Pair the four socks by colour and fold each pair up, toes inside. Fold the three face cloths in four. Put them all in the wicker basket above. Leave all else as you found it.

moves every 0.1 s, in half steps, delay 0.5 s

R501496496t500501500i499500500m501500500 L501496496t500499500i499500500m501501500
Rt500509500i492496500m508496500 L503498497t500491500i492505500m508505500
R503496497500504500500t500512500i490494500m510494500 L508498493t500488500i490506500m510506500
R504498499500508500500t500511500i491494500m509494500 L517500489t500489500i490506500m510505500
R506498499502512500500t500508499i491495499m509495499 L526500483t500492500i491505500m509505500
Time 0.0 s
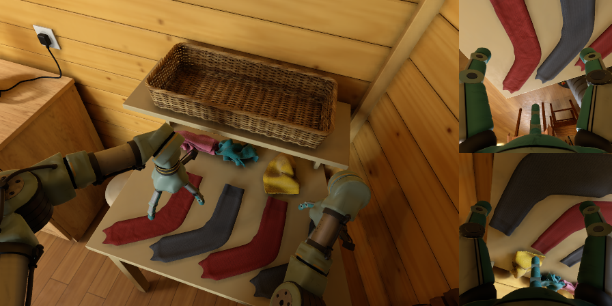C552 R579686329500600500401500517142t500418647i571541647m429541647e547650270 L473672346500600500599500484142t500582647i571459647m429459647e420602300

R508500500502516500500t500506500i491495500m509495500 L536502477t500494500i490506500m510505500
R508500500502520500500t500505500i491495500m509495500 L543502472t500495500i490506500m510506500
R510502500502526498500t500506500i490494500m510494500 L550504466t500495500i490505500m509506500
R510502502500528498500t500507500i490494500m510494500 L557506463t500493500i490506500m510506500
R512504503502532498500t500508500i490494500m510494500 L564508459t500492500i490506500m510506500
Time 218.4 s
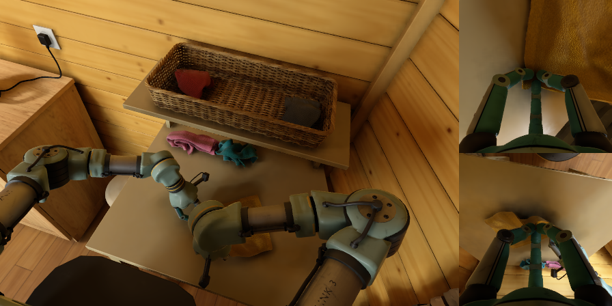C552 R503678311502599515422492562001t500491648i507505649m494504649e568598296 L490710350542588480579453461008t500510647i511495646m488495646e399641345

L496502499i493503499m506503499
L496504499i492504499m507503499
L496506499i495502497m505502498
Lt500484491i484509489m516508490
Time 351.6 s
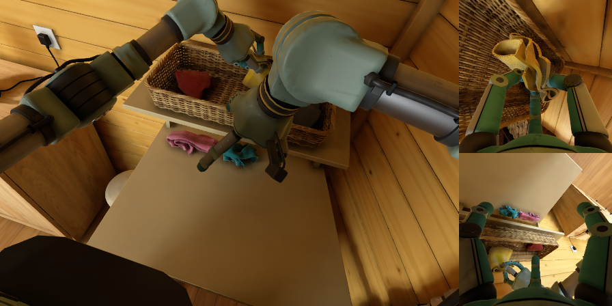C552 R512590329475593526409468527140t500422646i567539646m433539647e582540272 L528601410566568532541432561008t500511644i510493643m490493644e441579343

L485528493491498502500
L485524486491498504500
L481520482489498506500
L480518477489498506500
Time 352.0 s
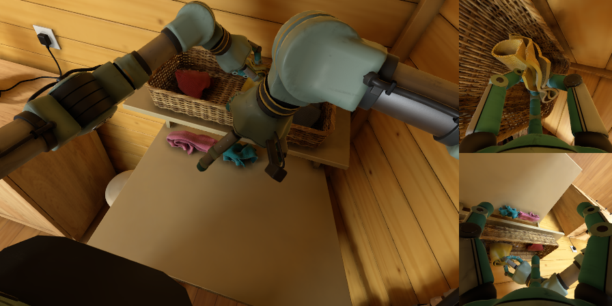C552 R511590329475593526409468527140t500422646i567539646m433539647e582540272 L528609410567568530540433563008t500511644i510493643m490493644e440584342

L479516475487498505500
L479516475487498505500
L481514475484498507500
L483514476486500507500
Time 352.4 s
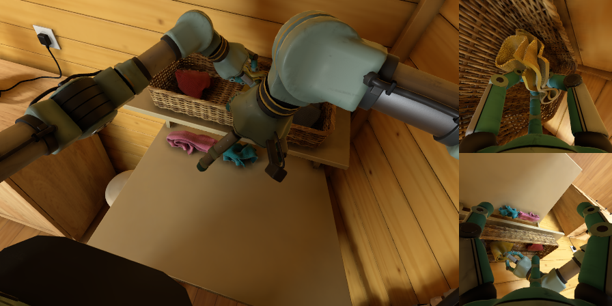C552 R511590329475593526409468527140t500422646i567539646m433539647e582540272 L526614409566570528540436566008t500511644i510493643m490493644e440586342

L482514478486498509500
L482514478487498512500
L482514480485498513500
L482514480484498515500
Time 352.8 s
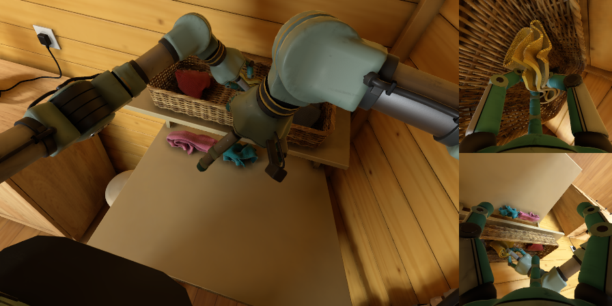C552 R511590329475593526409468527140t500422646i567539646m433539647e582540272 L523617406563574523541443571008t500511644i510493643m490493644e438588342

L482514480484498515500
L482512480486496515500
L481510482487496514500
L483508484489498512500
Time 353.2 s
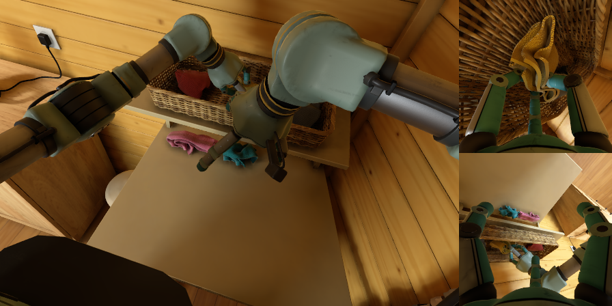C552 R511590329475593526409468527140t500422646i567539646m433539647e582540272 L521621403559579518543451576008t500511644i510493643m490493644e438588342

L486506487490498510500
L488502489
hold
L491500492498500502500
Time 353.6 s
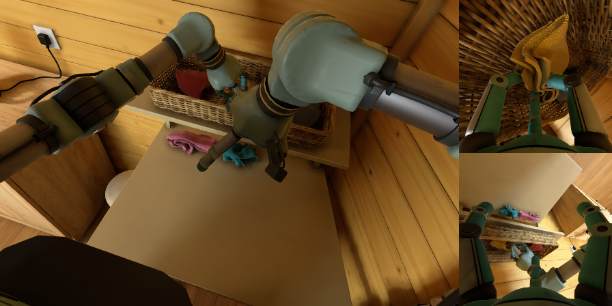C552 R512590329475593526409468527140t500422646i567539646m433539647e582540272 L519623400551585512545461580008t500511644i510493643m490493644e440586342

hold
hold
L495496493
hold
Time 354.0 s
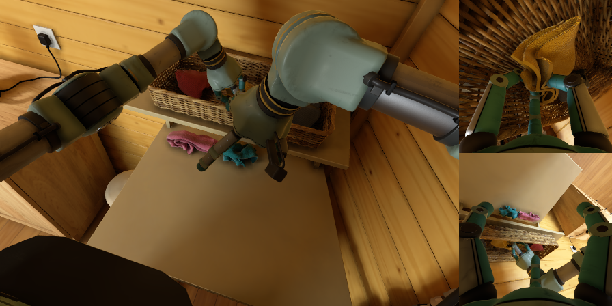C552 R511590329475593526409468527140t500422646i567539646m433539647e582540272 L517625399547588508546468583008t500511644i510493644m490493644e443582341

Lt500477484i471518474m529518474
Lt500496495i489507491m510508491
Lt500520502i514493502m485493502
Lt500528503i524487503m476487503
Lt500528503i526485503m473485503
Lt500514501i516491501m484491501
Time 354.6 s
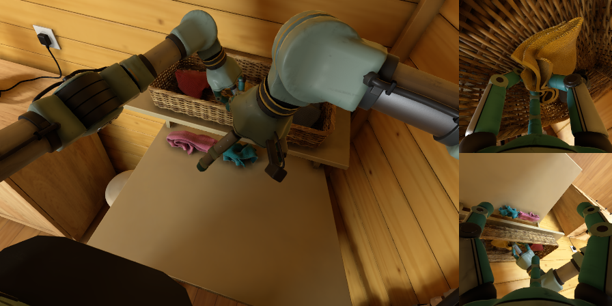C552 R511590329475593526409468527140t500422646i567539646m433539647e582540272 L517625399546588507547469583008t500511644i510493644m490493644e443582341

Lt500503500i505497500m495497500
Lt500498500
L495494495
L493494494
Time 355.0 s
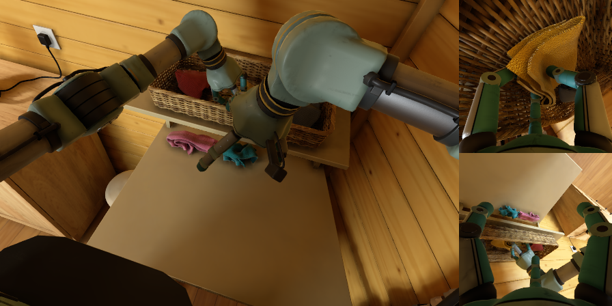C552 R511590329475593526409468527140t500422646i567539646m433539647e582540272 L517625399546588507547469583046t500533646i526485646m475485646e443582341

L493492494
L491492496
L491492496
L491490496
L491490496
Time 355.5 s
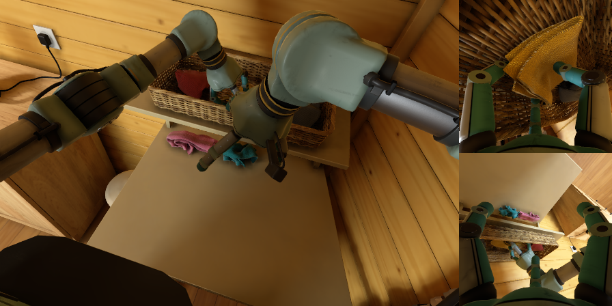C552 R511590329475593526409468527140t500422646i567539646m433539647e582540272 L517625399546588507547469583065t500541647i535480646m465480646e444582341

L491490496
L491490496
L491490496
L491490496
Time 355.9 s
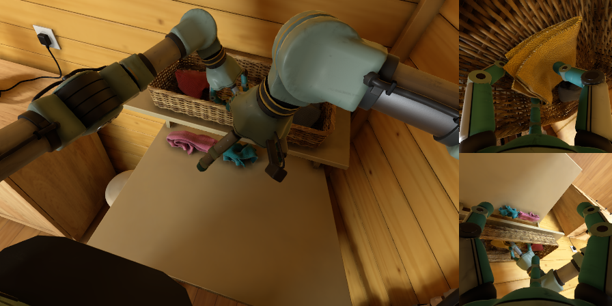C552 R511590329475593526409468527140t500422646i567539646m433539647e582540272 L517625399546588507547469583065t500540647i535480646m465480646e443582341

hold
L493492494
L493494494
L493494494
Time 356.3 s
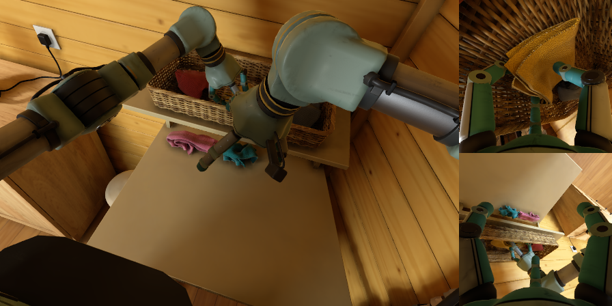C552 R511590329475593526409468527140t500422646i567539646m433539647e582540272 L516624399546588507547469583065t500540647i535480646m465480646e443581341

hold
hold
L491496496
L485496495
